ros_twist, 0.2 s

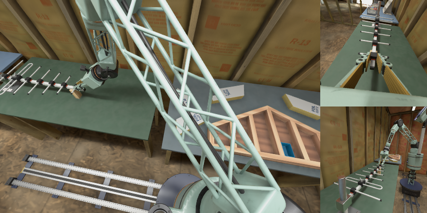R 538 852 135, 0 82 -57, 100 0 0, 27. Base. Camera 49 223 799, 54 10 -84, 18 -98 0

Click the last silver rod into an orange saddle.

twist: {linear: {x: -0.001, y: 0.001, z: -0.008}, angular: {x: -0.01, y: 0.00, z: -0.01}}
gripper: {position: 0.042}
cmd_vel: {linear: {x: 0.000, y: 0.000}, angular: {z: 0.00}}
